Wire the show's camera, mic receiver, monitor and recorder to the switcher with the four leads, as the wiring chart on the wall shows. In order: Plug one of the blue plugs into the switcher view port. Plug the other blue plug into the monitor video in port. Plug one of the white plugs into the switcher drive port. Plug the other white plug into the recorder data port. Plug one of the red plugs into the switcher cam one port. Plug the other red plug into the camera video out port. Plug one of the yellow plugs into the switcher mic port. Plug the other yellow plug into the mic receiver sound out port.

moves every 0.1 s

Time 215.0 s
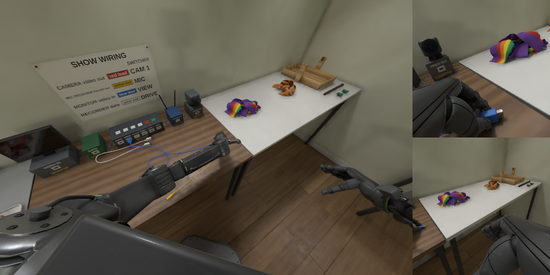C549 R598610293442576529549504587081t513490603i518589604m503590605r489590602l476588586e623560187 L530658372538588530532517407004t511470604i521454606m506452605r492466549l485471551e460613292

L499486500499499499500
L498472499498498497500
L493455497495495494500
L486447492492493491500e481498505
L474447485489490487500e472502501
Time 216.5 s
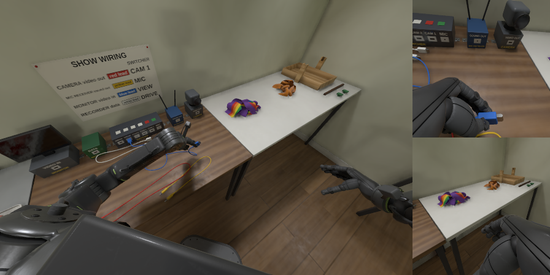C549 R598610293441576529549504587081t513490603i518589604m503590605r489590602l476588586e624560187 L485634346572568517560453436003t507469604i521457606m506451605r492466549l485471551e411609280

L438502461484486483500e429452465
L439501462485487484500e438453458
L441500464486488485500e444447458
L447500467488490487500e452441464
L455500471490492489500e461438474
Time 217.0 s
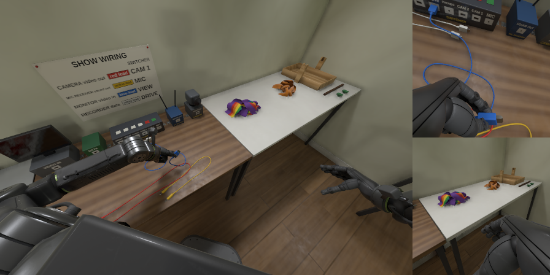C549 R598610293442576529549504587081t513490603i518589604m503590605r489590602l476588586e624560187 L463634332581555519557430457003t506469604i520457605m506451606r492466549l485471551e387590265

L470499480
hold
hold
hold
hold
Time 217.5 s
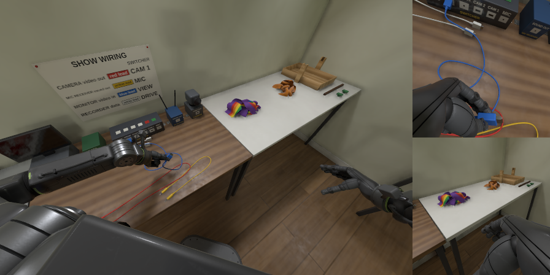C549 R598610293442576529549504587081t513490603i518589604m503590605r489590602l476588586e624560187 L457634328583552519555426461002t506469603i520458605m507450606r492466549l485471551e380578261

hold
hold
B503504507
B509510520
B516517535
B521524548
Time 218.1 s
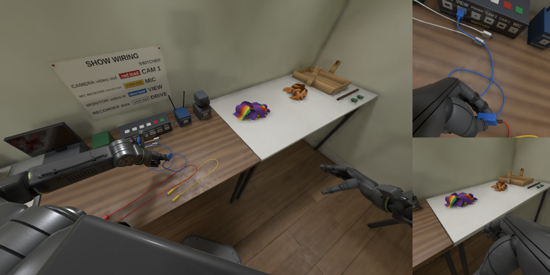C549 R598610293441575530549504587081t513490603i518589604m503590605r489590602l476588586e623560185 L457634329583552519555426461002t506469603i520458605m507450606r492466549l485471551e381578263

B526530559
B529534567
B531537572
B532539575
B532538575
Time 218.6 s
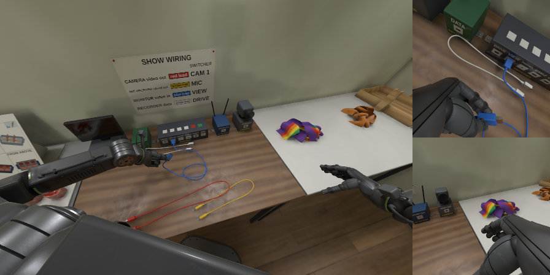C549 R598610293441576529549504587081t513490603i518589604m503590605r489590602l476588586e624560181 L457634328583552519555426461002t506469603i520458605m507450606r492466549l485471551e383577262

B531536572
B528533565
B524529556
B519522544
B514515531
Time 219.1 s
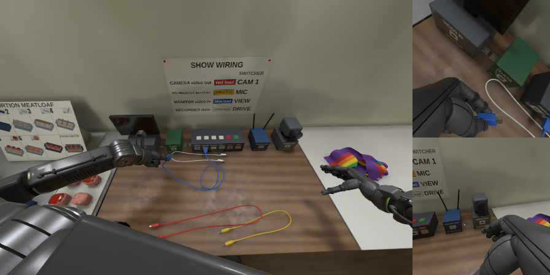C549 R599610292442576529549504587081t513490603i518589604m503590605r489590602l476588586e625560183 L458634328583552519555426461002t506469603i520458605m507450606r492466549l485471551e382577260

B507508516
hold
hold
hold
hold
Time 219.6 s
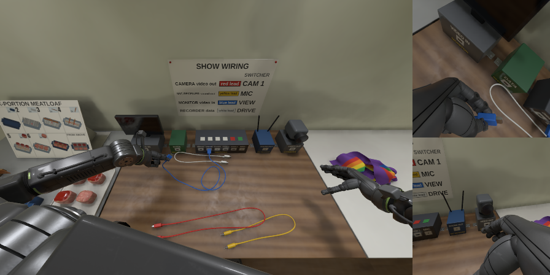C549 R598610293442576529549504587081t513490603i518589604m503590605r489590602l476588586e624560187 L457634329583552519555426461002t506469603i520458605m507450606r492466549l485471551e380577262

hold
hold
hold
hold
L487499500498499498500
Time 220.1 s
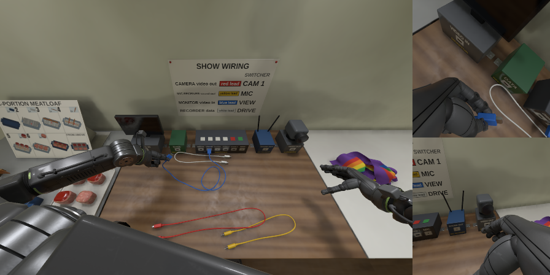C549 R598610293442576529549504587081t513490603i518589604m503590605r489590602l476588586e624560187 L457634329583552519555426461002t506469603i520458605m507450606r492466549l485471551e380577261

L473500502495497496500
L462500504490493492500e490463496
L457500505485490488500e493484485
L454500505481486483500e496505476
L450500505478484480500
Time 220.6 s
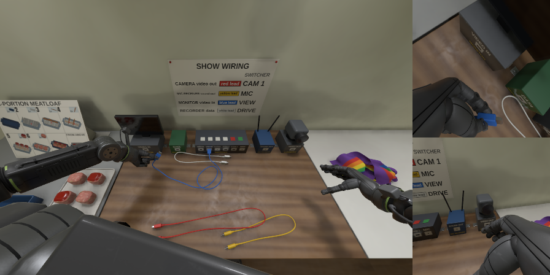C549 R598610293442576529549504587081t513490603i518589604m503590605r489590602l476588586e624560187 L442634330587544521548414481002t505469603i520458605m507450606r492466549l485471551e377569258

L449502504476482478500
L450504504474482477500
L453510505474481476500
L456516506473481476500
L465527506474482477500
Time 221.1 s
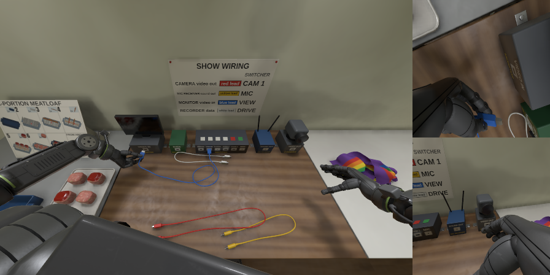C549 R598610293442576529549504587081t513490603i518589604m503590605r489590602l476588586e624560187 L424637333592525531518404523002t504469603i520458605m507450606r492466549l485471551e378574254

L476534507476483479500
L487539510480485482500
L495538514483488485500
L501529518489492490500
L503518520e519522525
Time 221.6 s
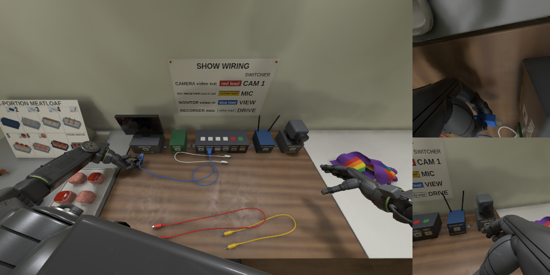C549 R599610293442576529549504587081t513490603i518589604m503590605r489590602l476588586e624560187 L419650337590514542492411546002t504469603i520459605m507450606r492466549l485471551e385589262

L503508516
L501503509
hold
hold
hold
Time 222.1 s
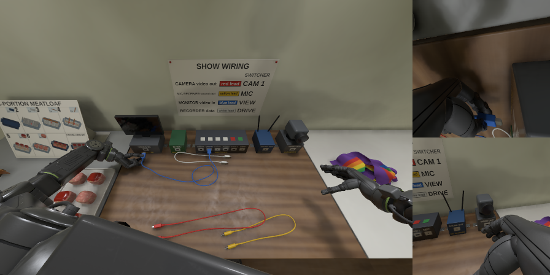C549 R598610293442576529549504587081t513490603i518589604m503590605r489590602l476588586e624560187 L419652342589513543490413548002t504469603i520459605m507450606r492466549l485471551e388591266

hold
L500499501497500500500
L500499502494500500500e502497510
L500499503492501501500
L499499504492501501500
L499500506494501501500e506498515
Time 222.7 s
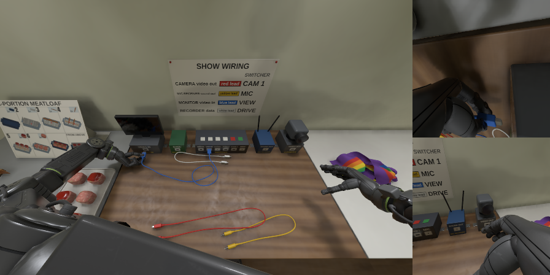C549 R598610293442576529549504587081t513490603i518589604m503590605r489590602l476588586e624560187 L419652343589517541491416554002t504469603i520459605m507450606r492466549l485471551e389591270

L500500507e506499514
L500499506e504499510
Le502500506
hold
hold
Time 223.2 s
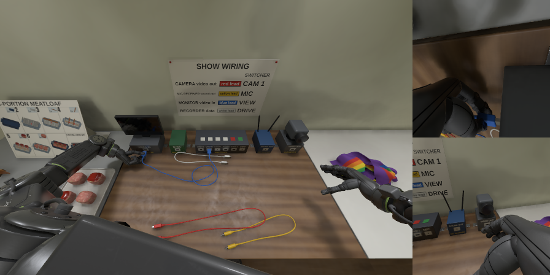C549 R598610293442576529549504587081t513490603i518589604m503590605r489590602l476588586e624560187 L419653345590519540492418556002t504469603i520459605m507450606r492466549l485471551e391591273

hold
L500499500498500499500
L500499501497501499500
L500499503e504498509
L500500504e503497509
L500499504e503497508
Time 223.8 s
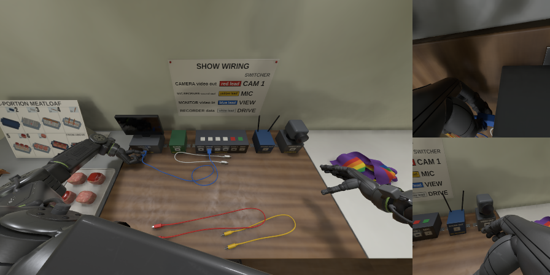C549 R598610293442576529549504587081t513490603i518589604m503590605r489590602l476588586e624560187 L419652345590519539491419558002t504469603i520459605m507450606r492466549l485471551e392590275

L500499504e503499506
L500499503
hold
hold
hold
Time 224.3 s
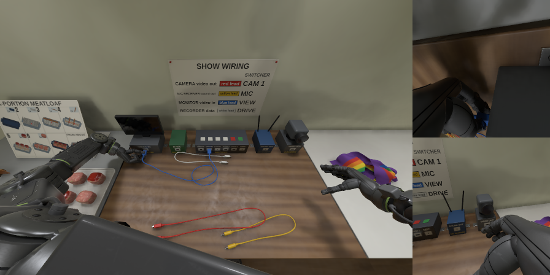C549 R598610293442576529549504587081t513490603i518589604m503590605r489590602l476588586e624560187 L419652347590519539492420559001t503468603i520459605m507449606r492466549l485471551e393590277

hold
L500498502
L500498504
L500498505e502498505
L501497506e502497506
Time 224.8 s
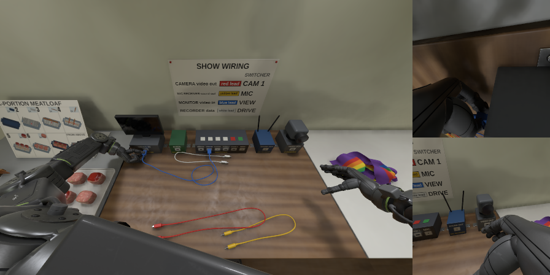C549 R598610293442576529549504587081t513490603i518589604m503590605r489590602l476588586e624560187 L419652347590519539492420559000t503467602i520459605m507449606r492466549l485471551e393590278

L501497506e502496507
L501497505e502496506
L501497504
hold
hold
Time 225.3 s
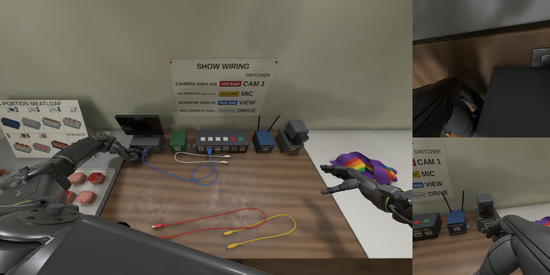C549 R598610293442576529549504587081t513490603i518589604m503590605r489590602l476588586e624560187 L419653348590519539492420559000t501462600i520458605m507447607r492466549l485471551e394589280

hold
hold
L501497499
L501498495
L501499490
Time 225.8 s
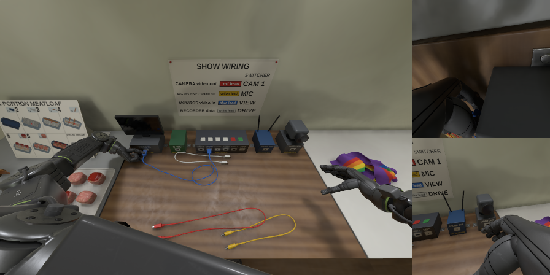C549 R599610293442576529549504587081t513490603i518589604m503590605r489590602l476588586e624560187 L419653348590519539492420559000t501462600i520458605m508447607r492466549l485471551e394589279

L501499485
L500498480
L500499477l499500500
L499499477t524479486i498505497m495524486
L500500479t524487492i502495503m495521487
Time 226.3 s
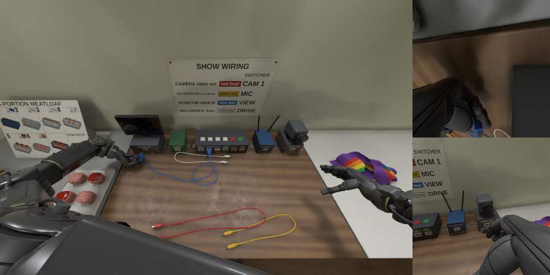C549 R598610293442576529549504587081t513490603i518589604m503590605r489590602l476588586e624560187 L419653342590519539491419558000t502441588i514476595m506458602r492466549l483471550e388586273

L500500485t518487488i499503498m497515490
Lt518487487m497514490
hold
L500499498
hold
Li500501499
hold
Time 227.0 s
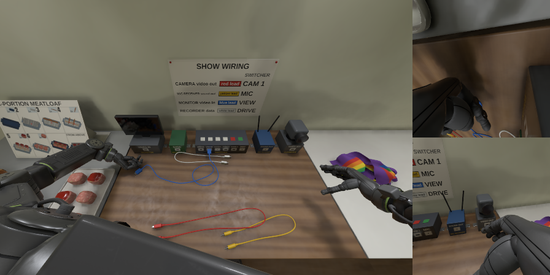C549 R598610293442576529549504587081t513490603i518589604m503590605r489590602l476588586e624560187 L419653338590519539491419559000t502441588i514478594m506459600r492466548l483471550e386584271

Re502493502
Re503488504
Re504484505
Re503483506 Le500499500
Re503482507 Le500498500
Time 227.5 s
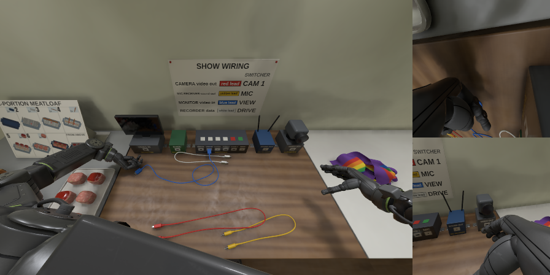C549 R599610293442576529549504587081t513490603i518589604m503590605r489590602l476588586e625556188 L419652338590519539491419559000t502441588i514478594m506459600r492466548l483471550e386584271

Re502483507
Re502483507 Le500499501
Re502482507
Re501485508
Re501485509
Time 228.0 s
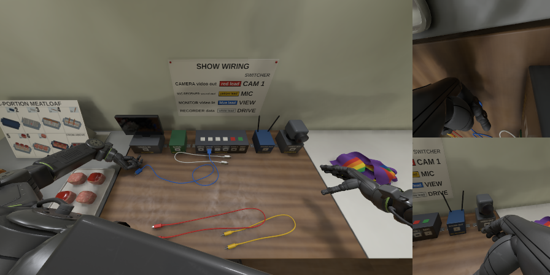C549 R599610293442576529549504587081t513490603i518589604m503590605r489590602l476588586e626549191 L419652338590519539491419559000t502441588i514478594m506459600r492466548l483471550e386583271

Re501485509
Re501483509
Re501482510
R501500499e501481509 L500499499t515496497i502494504m499504499r500500505l499497498
R510507494500499498500e500478510 L500485499t508531515i507471511m501488505
